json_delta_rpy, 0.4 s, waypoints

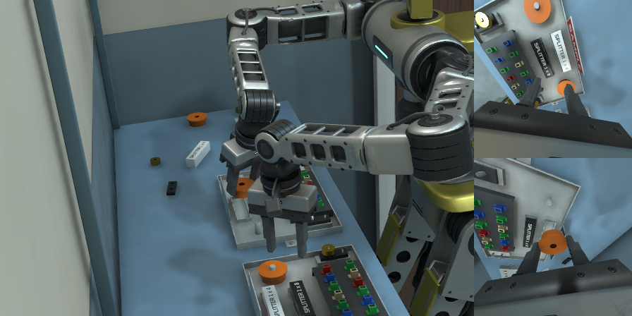R 416 6 103, 17 -30 -94, 87 50 0, 51. L 382 276 112, 0 0 -100, 83 -55 0, 47. Base. Camera 579 1427 897, -10 -88 -46, -98 16 -10

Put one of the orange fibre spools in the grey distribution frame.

{"right": {"position": {"x": -16.7, "y": 47.3, "z": -32.0}, "rotation": {"roll": 0.2, "pitch": -0.1, "yaw": 0.1}, "grip": 0.43}, "left": {"position": {"x": 0.1, "y": -0.7, "z": -0.4}}, "base": {"forward": 0.4, "left": -0.1, "turn_left": 0.0}}
